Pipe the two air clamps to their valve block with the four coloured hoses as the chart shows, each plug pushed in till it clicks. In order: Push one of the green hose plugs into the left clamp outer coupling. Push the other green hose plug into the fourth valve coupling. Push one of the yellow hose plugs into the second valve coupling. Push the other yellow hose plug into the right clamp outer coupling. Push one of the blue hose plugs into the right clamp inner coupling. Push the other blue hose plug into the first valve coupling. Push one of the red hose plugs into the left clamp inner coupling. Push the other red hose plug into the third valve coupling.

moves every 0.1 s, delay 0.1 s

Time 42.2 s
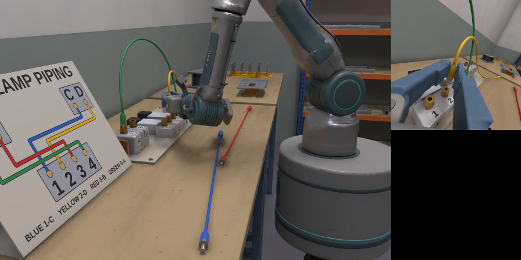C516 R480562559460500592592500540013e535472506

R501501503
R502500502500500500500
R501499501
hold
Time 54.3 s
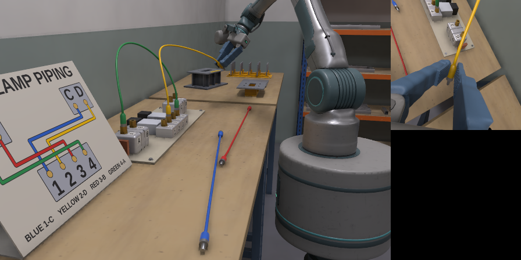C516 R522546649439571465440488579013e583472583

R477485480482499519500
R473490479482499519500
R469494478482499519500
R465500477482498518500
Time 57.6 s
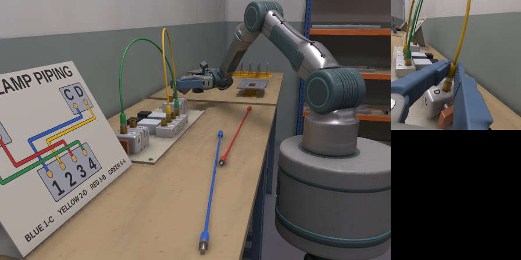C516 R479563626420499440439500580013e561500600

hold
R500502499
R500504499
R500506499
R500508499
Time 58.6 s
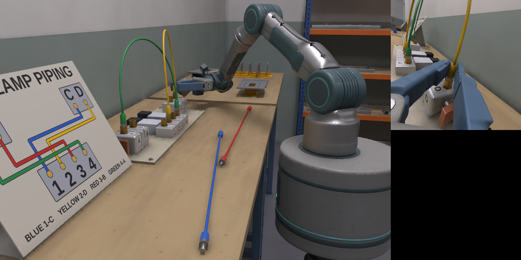C516 R479565626420498439439500580013e560503601

R500499499
hold
hold
R500498499501501500514
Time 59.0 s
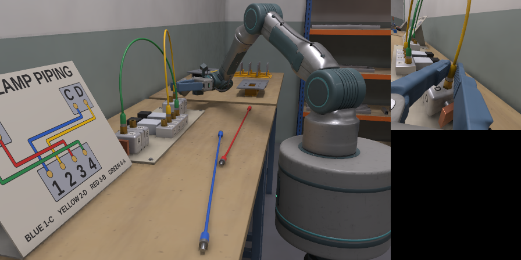C516 R479565626420499439439500580013e560502601

R500498499501500500510
hold
R500499499500500500500
hold
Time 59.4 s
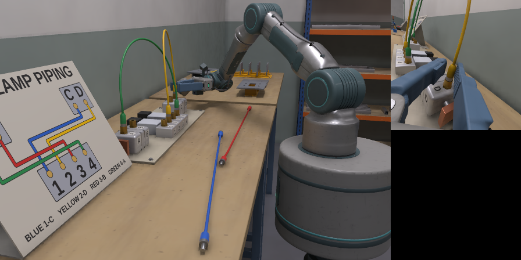C516 R479565626420500439439500580023e560502601

R501498499
R501498500
R504497502
R508496504501500500500
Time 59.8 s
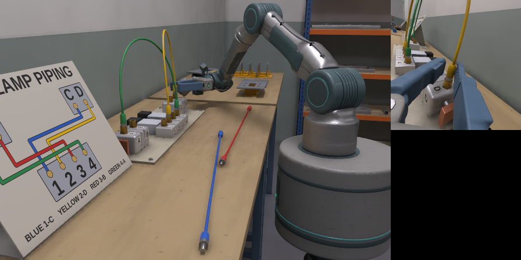C516 R479565626420500440440500580023e561502601

R516492505503500498500
R523489503506499496500
R529487495510497492500
R531489484515496489504
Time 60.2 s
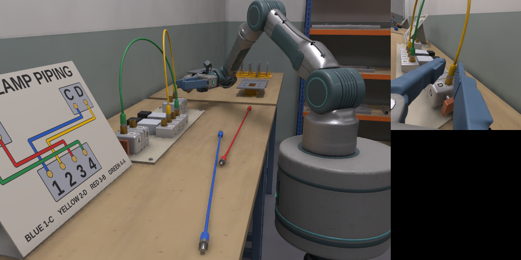C516 R488562628421509439438497579023e566495599

R528492470519495486500
R523496458522493484500
R519500450524492483500
R518502448525491483500
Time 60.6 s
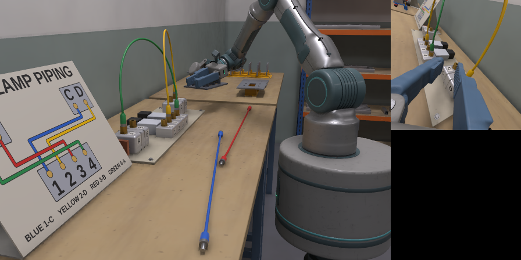C516 R496560615429537440433490573027e571474582

R518503446524490484500
R518504446524490484500
R518505445525489484500
R518504445525488484500
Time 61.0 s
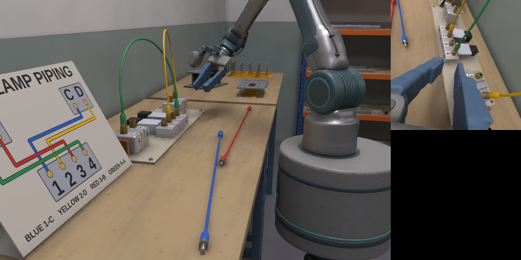C516 R504563591451574453420483557027e576458557

R518505445524487485500
R519507445524486486500
R521510445524485486500
R521513447523485487500
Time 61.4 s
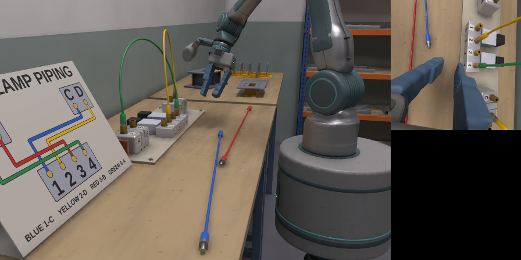C516 R511566568475594476408485535027e585450532

R519519452520486489500
R516524459517487491500
R512526470512490493500
R509524481508493496500
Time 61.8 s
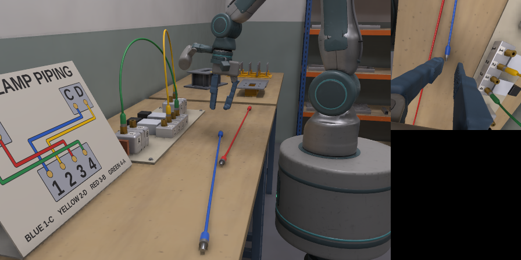C516 R517576551491600498402491515027e589449524

R505518491503496498500
R503511496
hold
hold
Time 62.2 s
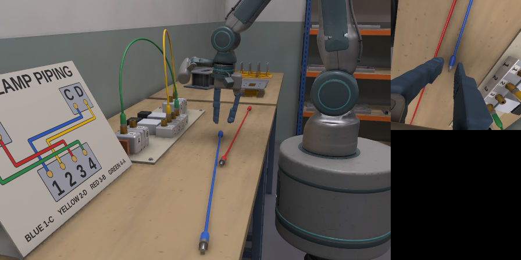C516 R518581549493600501401493511027e585449525

hold
R501499500
hold
R501500501
hold
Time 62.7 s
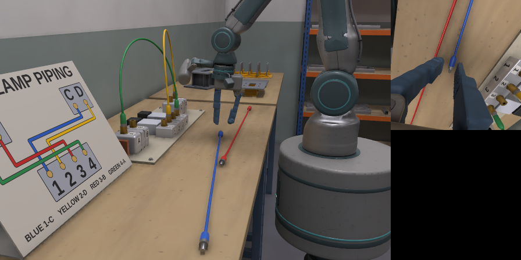C516 R519582549493600500401493511027e585449525

hold
hold
R500505499501501501500
R498511498501501502500
R497518497500501503500
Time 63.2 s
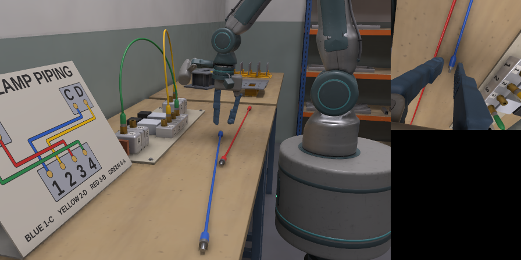C516 R518583549492600501401492512027e583450526

R498520497500501503500
R500518498
R500512498
R501507499
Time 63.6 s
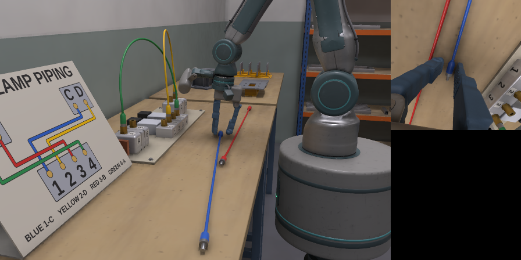C516 R517591548489599501401489513027e577451528

R501504500
hold
R501501500500500500473
hold
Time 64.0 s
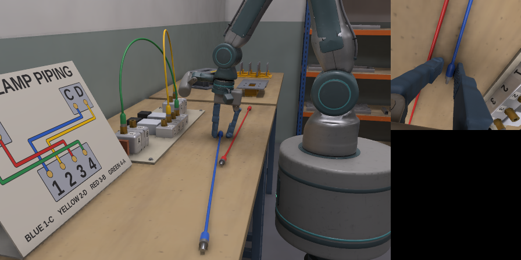C516 R517592548489599501401489513027e576451528

hold
hold
hold
hold
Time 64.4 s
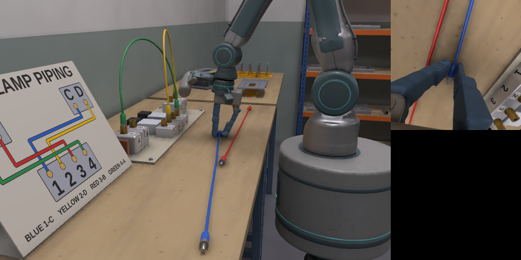C516 R517592548489599501401489513013e576451528

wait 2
R501497500
R500491500
R498480503498502501500
R496469507496504503500
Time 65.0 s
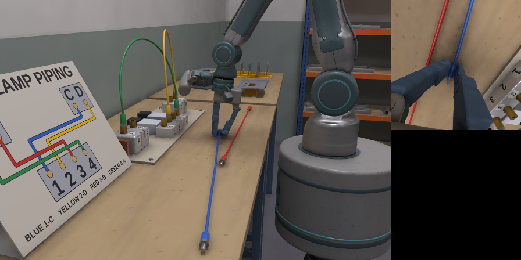C516 R517589548488599501402489514013e579450527

R492461515492507505500
R486459522488510506500
R481462529484512508500
R479468533482513510500
